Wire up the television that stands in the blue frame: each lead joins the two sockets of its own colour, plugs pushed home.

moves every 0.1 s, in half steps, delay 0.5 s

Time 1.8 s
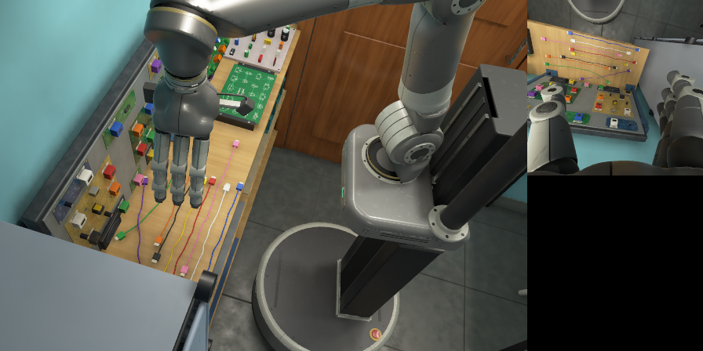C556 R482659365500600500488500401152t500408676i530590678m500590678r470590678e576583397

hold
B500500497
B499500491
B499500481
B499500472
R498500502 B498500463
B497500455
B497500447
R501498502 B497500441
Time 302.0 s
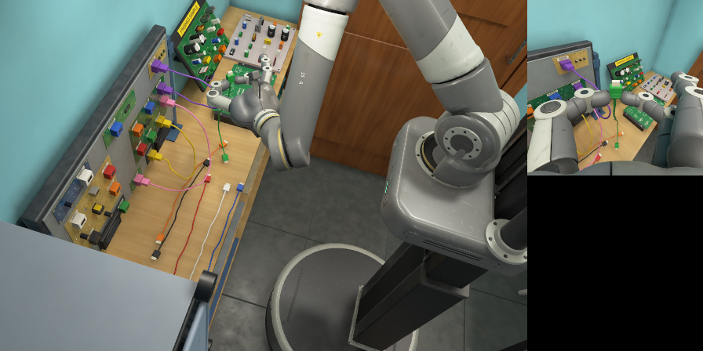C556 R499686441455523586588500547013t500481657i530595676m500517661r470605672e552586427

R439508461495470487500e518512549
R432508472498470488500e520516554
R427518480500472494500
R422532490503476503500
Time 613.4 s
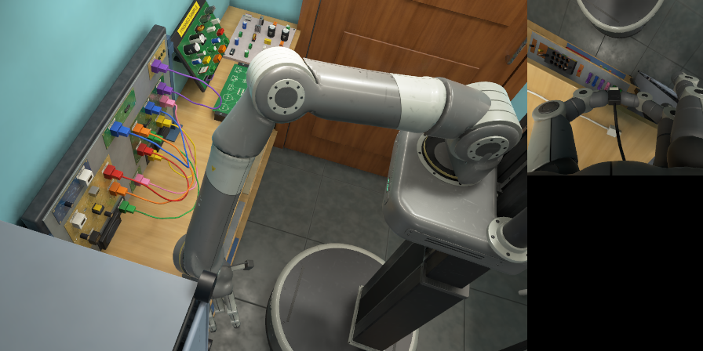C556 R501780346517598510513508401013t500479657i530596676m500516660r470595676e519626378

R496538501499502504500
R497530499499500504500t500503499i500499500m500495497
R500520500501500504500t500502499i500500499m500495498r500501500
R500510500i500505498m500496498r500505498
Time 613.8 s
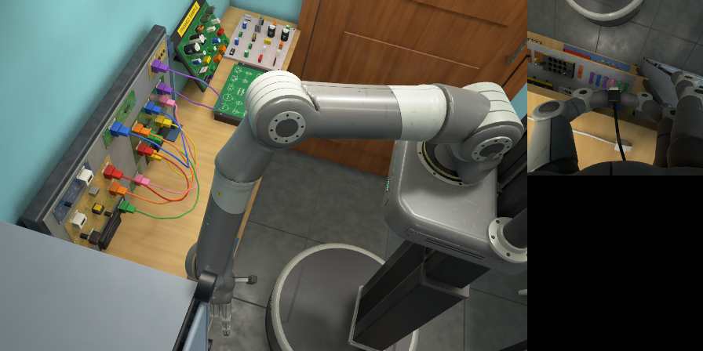C556 R500791346508599510496511401013t500479657i530596676m500516660r470595676e519631368

Ri500507497r500506497
Rt500503499m500495497
Ri500499500m500494497r500500499
Rm500495498r500498501
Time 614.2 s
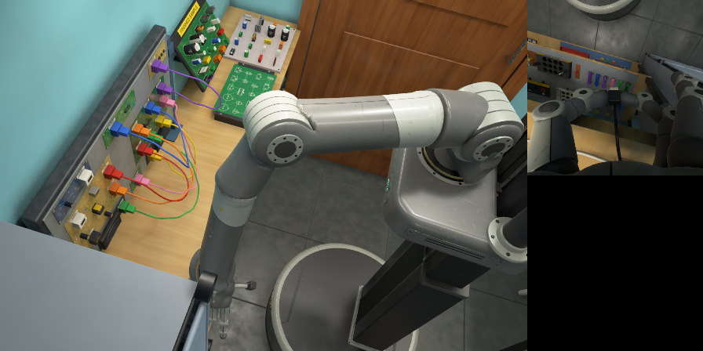C556 R499800346504599510494510401013t500479657i530595676m500516660r470595676e519638364

Rt500501500i500499500m500498500r500499501
Rt500499500i500501500m500501500
Rt500498500m500502500
Rt500496500i500501500m500503500
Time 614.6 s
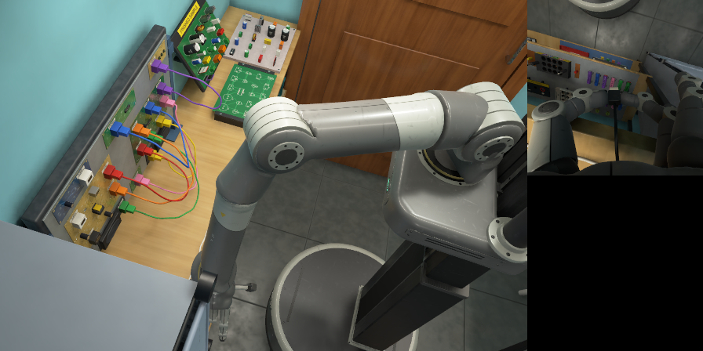C556 R499801346503599511493511401014t500479657i530600674m500516660r470600674e520639362

Rt500495500m500504500
Rt500494500i500512493m500507500r500507496
Rt500496500i500516490m500505500r500518488
Ri500516489r500520486
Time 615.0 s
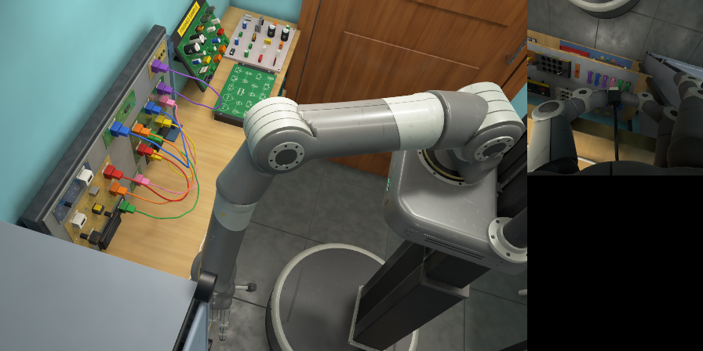C556 R499801346503599511493511401015t500479658i530599674m500517661r470600674e520639362

Ri500513490r500520485
Ri500510492r500511491
R498494501
R497490499499500498500i500504497r500501499
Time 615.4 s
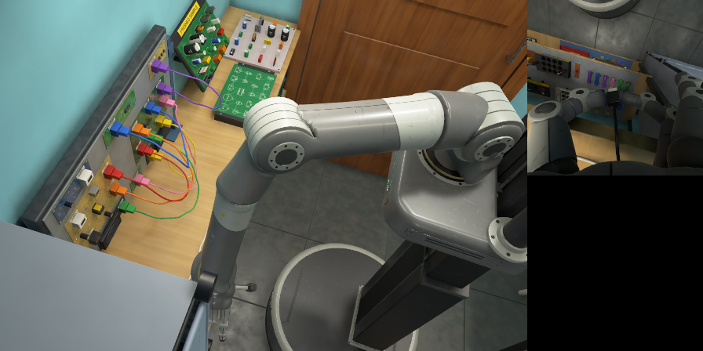C556 R499801346503599511493511401022t500475658i530600674m500520660r470600674e520639362

R497488499501500497500
R497488499501500497500
hold
hold
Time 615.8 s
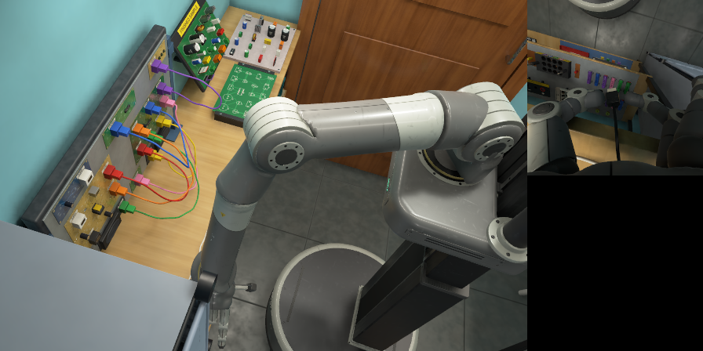C556 R499801346503599511493511401029t500472657i530621660m500524660r470623658e520639362

hold
R498500501501496508500
R498498501500492517500t500501501e522478415
R500496500499490522500
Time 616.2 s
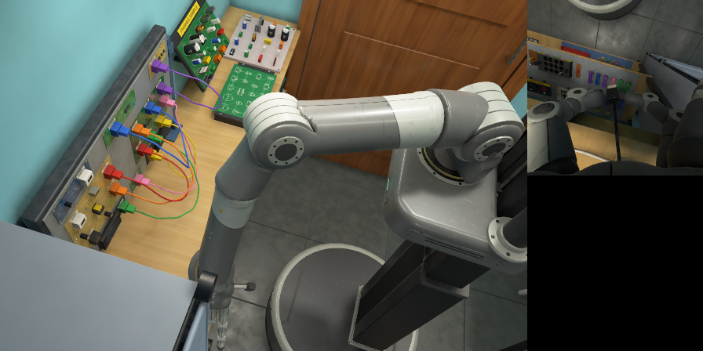C556 R499798346505599511493511401029t500472658i530625657m500524660r470625657e519637363

R498496501499492520500
R498496501500494511500
R498498501501498504500t500501500
R498500501501500502500
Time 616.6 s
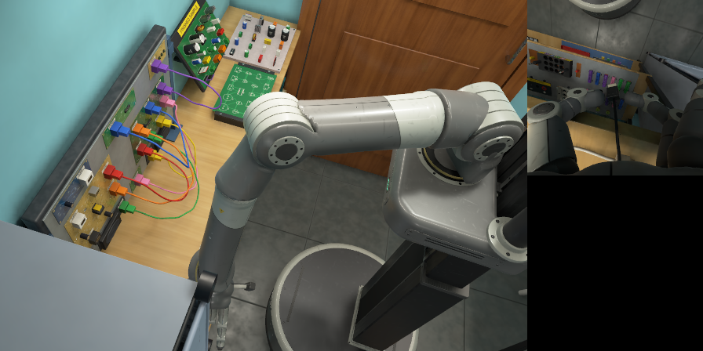C556 R498798346502599511494511401029t500472658i530625657m500524660r470624657e520636361

hold
Rt500501499
Rt500504499m500495499
Rt500505500
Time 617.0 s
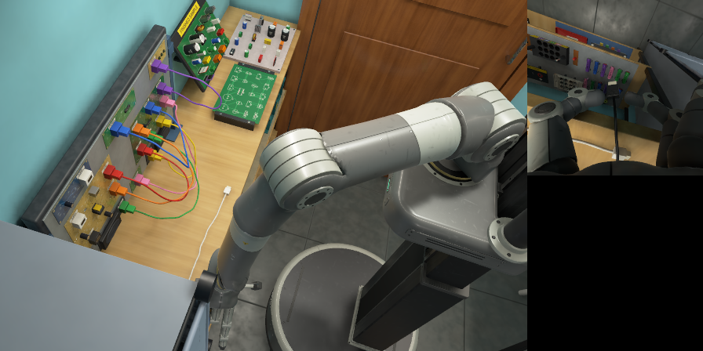C556 R498798346489599510498510401028t500473658i530625657m500524660r470624657e527633341

Rm500495500
Rt500504500m500495500
Rt500503500m500495500
Rt500503500m500495500
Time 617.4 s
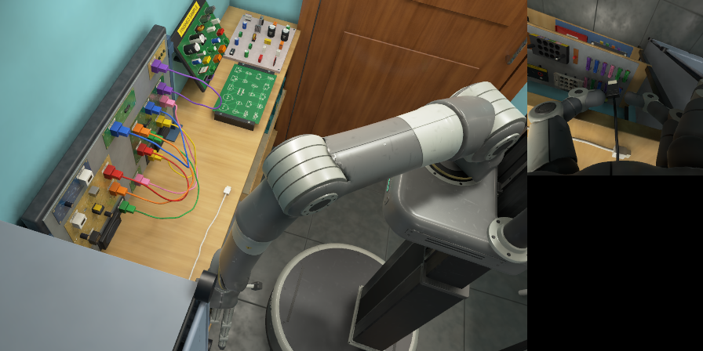C556 R498798346488599510498510401028t500473658i530625657m500524660r470624657e528633339

Rt500500499m500498499
Rt500503497i500497502m500494496r500495504
Rt500506496i500493506m500489493r500493506
Rt500507496i500492506m500488493r500493506
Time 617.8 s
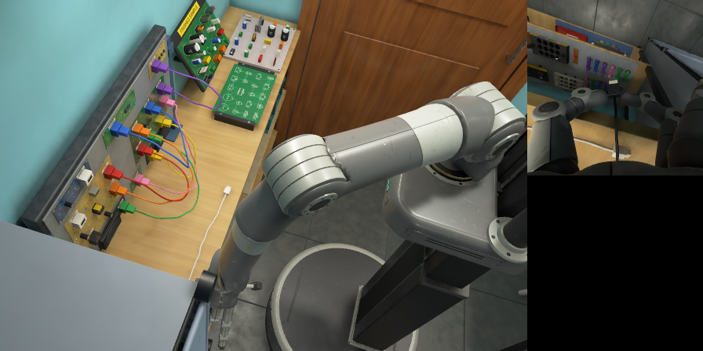C556 R497798346488599510498510401018t500478658i530625657m500519660r470624657e528633339

Rt500508497i500492506m500487494r500492506
R504492499499500498500t500505498i500492506m500492497r500492506
R508482499501498496500t500503499i500492505m500495499r500492506
R510472498500498489500i500492505m500495498r500492505e481474552
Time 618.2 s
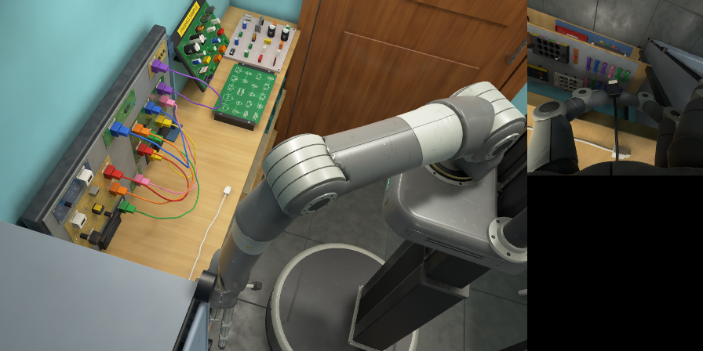C556 R497798346488599510498510401015t500478658i530624658m500516660r470624658e528633339

R509464497499496481500i500492505r500492505e469470590
R506464498501496478500t500504498i500492505m500493496r500492505e469478601
R502468499499496481500t500505498i500492505m500491495r500492505e476488592
R504482499500498487500i500492504m500490495r500493504e486498556
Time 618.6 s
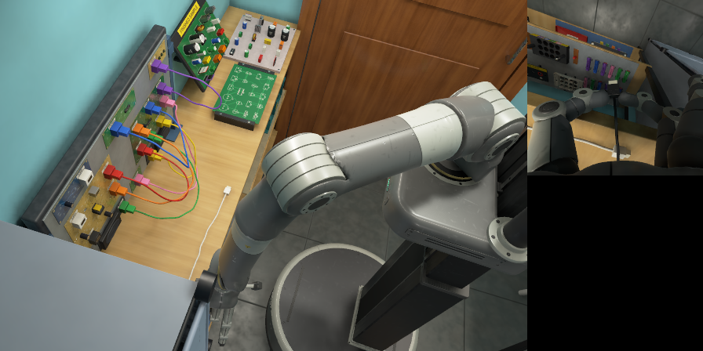C556 R498797346489599510498510401012t500479657i530614665m500515659r470614665e528632340

R502494499t500506497m500489494r500496502e495502521
Ri500496502m500491495r500498501e499502503
Rt500503499i500496502m500495498r500498501
Ri500497501r500498501
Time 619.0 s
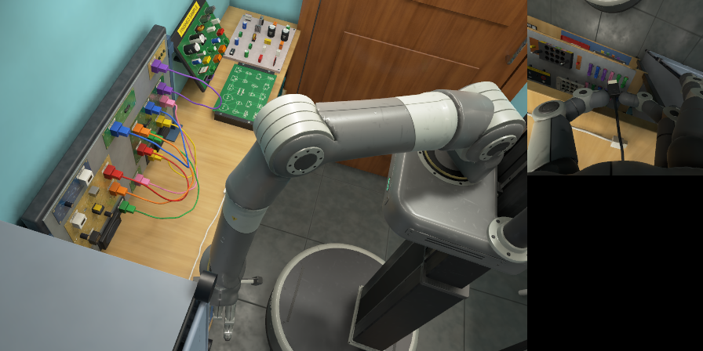C556 R500790345500599511502511401013t500479657i530605671m500516660r470605671e523626355

Rm500495497
R500494500499496496500
R501486502498494494500
R499480503500492494500i500501500m500494496
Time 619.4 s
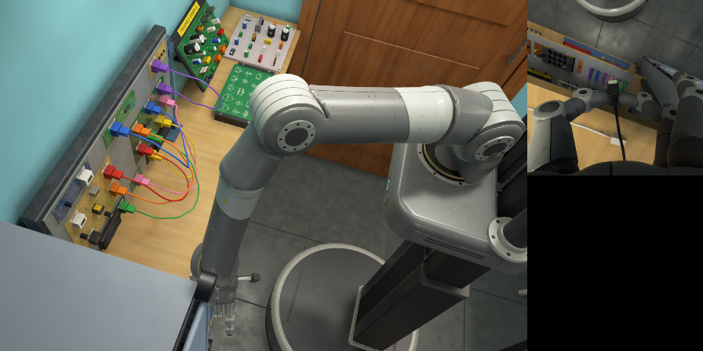C556 R500787345505599511504511401012t500479657i530597675m500515660r470599675e521626362

R501478502501488491500m500494497r500499500
R500476500500488489500
R501476502500488489500t500504498m500494497
R499476503501488491500t500505498m500493497r500499500
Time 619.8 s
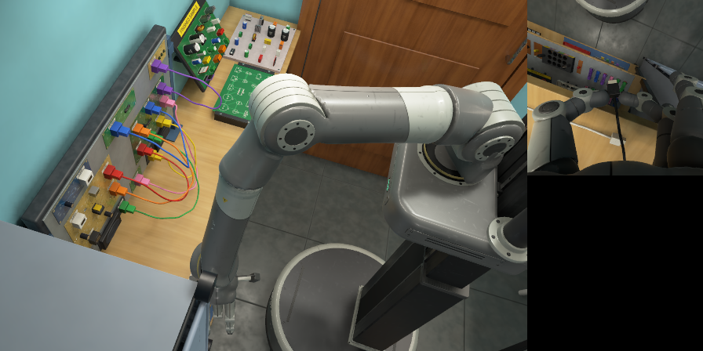C556 R501787345505599511504510401013t500479658i530594677m500516660r470597676e521626363

R500476500501488491500t500506497m500492496
R500480500499490492500m500491495
R501486502500494494500t500507496m500489494
R501492502501496497500t500506496m500491495
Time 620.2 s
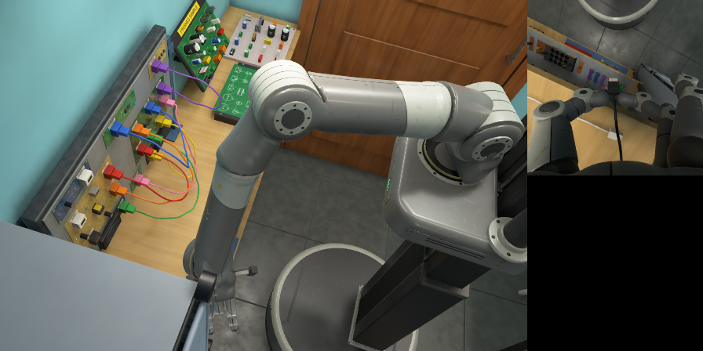C556 R501782345511599511514510401011t500480658i530595676m500514659r470596676e520624369

Rt500505498i500499500m500493498r500499501
R502500499t500504498m500495498
Rr500499500
Rm500494497
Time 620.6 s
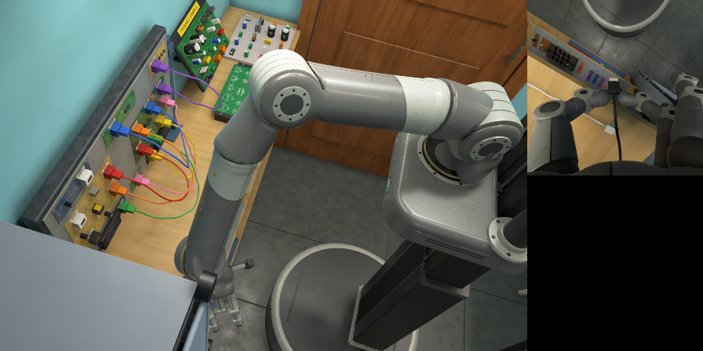C556 R501778346516598513523509403011t500480658i530595676m500514659r470595676e520623373

hold
R498496501501492497500
R496490501501480496500
R497482503502466493500t500504498i500501500r500501500
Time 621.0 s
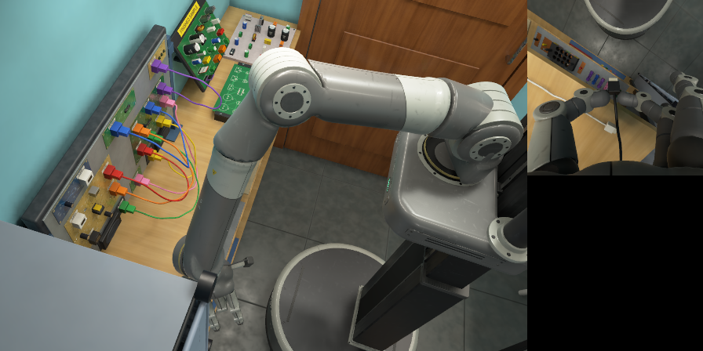C556 R501776346518598514525509404011t500480658i530594677m500514660r470594677e520622374

R495474504503456490500t500505498m500492496
R494470502505448490500t500506497m500491495
R493470505507444491500t500507497m500489494
R493472505507446491500t500508496m500488493
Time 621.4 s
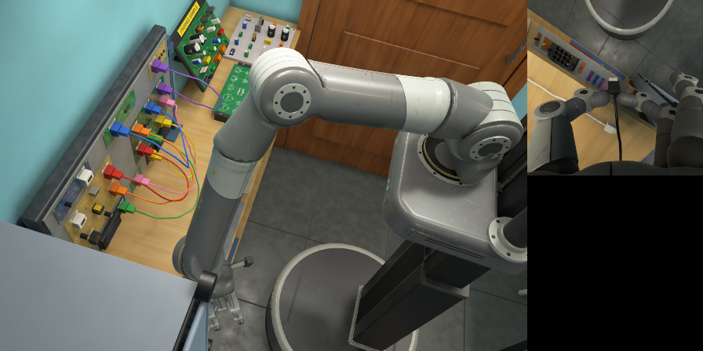C556 R501776346518597514528509404011t500480658i530594677m500514660r470594676e520623374

R493474505507452491500m500487493
R496480501506464493500
R498486501504476499500t500509496m500486493
R501494502502488499500
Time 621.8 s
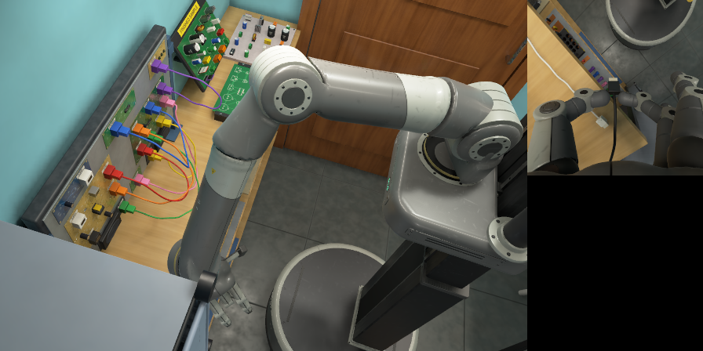C556 R500771347518596522557508419011t500480658i530595676m500514660r470595676e520621374

R501498502t500508496m500488494
Rt500505497i500499500m500492496r500499500
Rm500493496
R500498500
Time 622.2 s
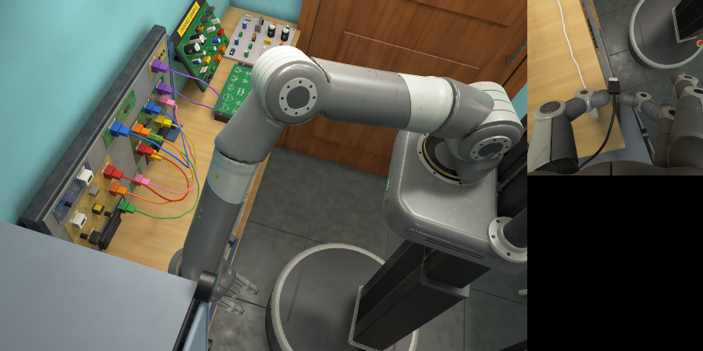C556 R498765348515594532582507443010t500480658i530595676m500514660r470595676e521619371

R494492500502490499500
R487484500504478499500r500501500
R480474499508462499500i500501500
R471464498510446498500t500506497m500491495
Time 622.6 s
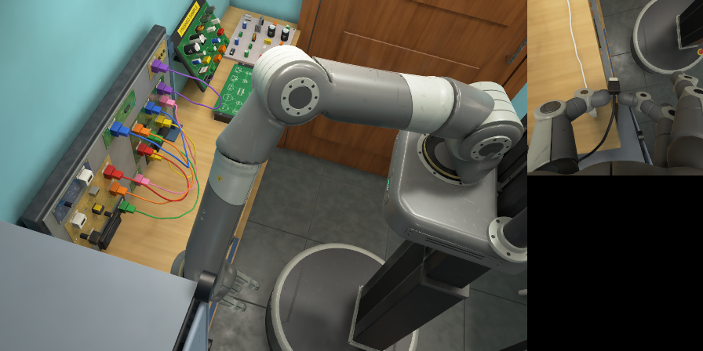C556 R498764348513593534586507450010t500480659i530595677m500514660r470594676e521618370

R465456498513436500500t500505497m500492496e510476486
R460454500515430501500t500506497m500491495
R455456499518428502500m500490494
R451458499517432506500t500507496m500489494
